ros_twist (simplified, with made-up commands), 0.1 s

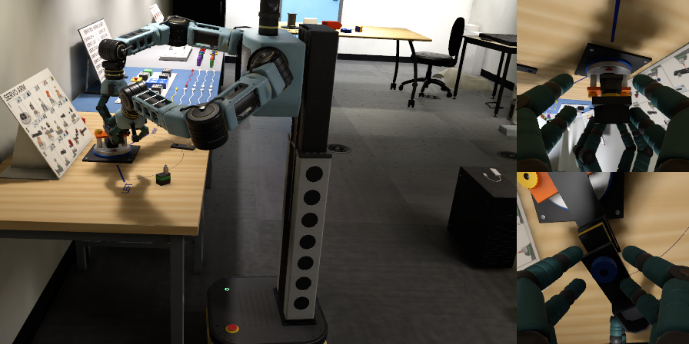R 530 -60 166, 0 0 -100, -99 14 0, 36, tips 19 -26 131, 19 26 131, -19 26 131, -19 -26 131. L 488 31 147, 19 -68 -71, 96 27 0, 54, tips 19 35 131, 19 -35 131, -19 -35 131, -19 34 130. Base. Camera 314 1659 674, -14 -92 -37, -99 13 6

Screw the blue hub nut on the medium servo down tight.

right_twist: {linear: {x: -0.001, y: 0.001, z: 0.003}, angular: {x: -0.04, y: 0.01, z: 2.09}}
right_gripper: {position: 0.035}
right_thumb: {thumb_x: 0.000, thumb_y: 0.000, thumb_z: 0.000}
right_index: {index_x: 0.000, index_y: 0.000, index_z: 0.000}
right_middle: {middle_x: 0.000, middle_y: 0.000, middle_z: 0.000}
right_ring: {ring_x: 0.000, ring_y: 0.000, ring_z: 0.000}
left_twist: {linear: {x: 0.000, y: 0.000, z: 0.000}, angular: {x: 0.00, y: 0.00, z: 0.00}}
left_gripper: {position: 0.054}
left_thumb: {thumb_x: 0.000, thumb_y: 0.000, thumb_z: 0.000}
left_index: {index_x: 0.000, index_y: 0.000, index_z: 0.000}
left_middle: {middle_x: 0.000, middle_y: 0.000, middle_z: 0.000}
left_ring: {ring_x: 0.000, ring_y: 0.000, ring_z: 0.000}
cmd_vel: {linear: {x: 0.000, y: 0.000}, angular: {z: 0.00}}
